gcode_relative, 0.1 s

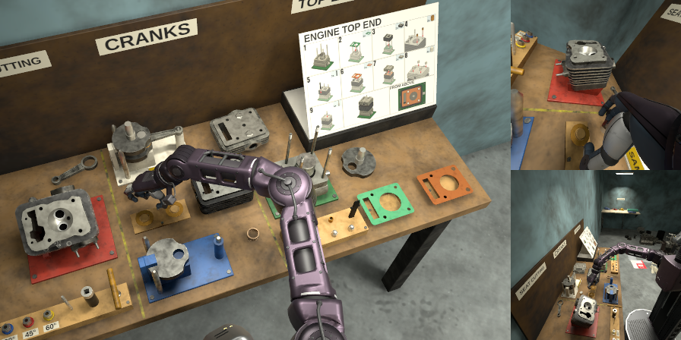R 613 -101 98, -10 11 -99, 77 63 0, 31, tips 12 9 91, 13 69 92, 5 37 62, -9 34 56, -18 33 50. Base. Camera -32 86 1210, 43 -35 -83, -58 -81 4

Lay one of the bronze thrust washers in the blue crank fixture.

G91 G1 X3.1 Y2.5 Z-14.1 A0.1 B0.1 C1.5 S31.4
